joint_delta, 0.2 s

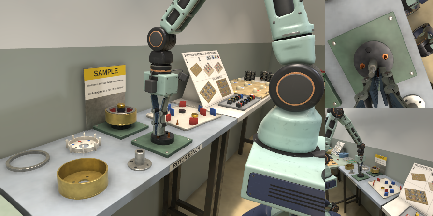R joints 5 14 1 128 0 38 -76, 392 -24 59, -1 0 -100, -95 31 1, 5. Torso joints 280. Base. Camera 61 640 358, 42 -86 -29, -89 -45 4

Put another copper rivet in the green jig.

R500506500503499490501495 B500500500
